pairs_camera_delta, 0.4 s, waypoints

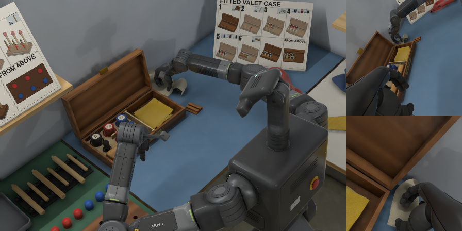R -38 -127 2245, 2 70 71, -70 -50 52, 32, tips 15 24 124, 24 70 125, 6 70 125, -10 40 66, -21 39 60. L -100 126 1761, 4 72 69, -5 69 -72, 33, tips 15 -23 125, 24 -70 125, 6 -71 125, -10 -40 66, -22 -39 60. Base. Camera 1496, -5 -72 -69

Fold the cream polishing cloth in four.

R: position x=+1 y=+16 z=+15 rotation rx=-0.4 ry=+0.3 rz=-0.2 grip=+1 thumb thumb_x=+0 thumb_y=+0 thumb_z=+0 index index_x=+0 index_y=+0 index_z=+0 middle middle_x=+0 middle_y=+0 middle_z=+0 little little_x=+1 little_y=+0 little_z=+0 | L: position x=+0 y=+0 z=+0 grip=+1 thumb thumb_x=+0 thumb_y=+0 thumb_z=+0 index index_x=+0 index_y=+0 index_z=+0 middle middle_x=+0 middle_y=-1 middle_z=+0 ring ring_x=+0 ring_y=+0 ring_z=+0 little little_x=+0 little_y=+0 little_z=+0 | base forward=+0 left=+0 turn_left=+0.0
